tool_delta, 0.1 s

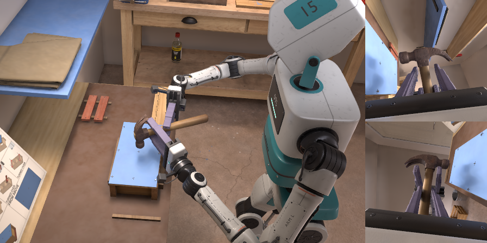R 3 923 999, -15 1 -99, 1 100 1, 25. L -53 919 1002, -58 -17 79, 6 -98 -17, 50. Base. Camera 1974, 4 66 75, 100 -6 0

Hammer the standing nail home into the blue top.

R500498500501500499475 L506497499508486499498 B500500500
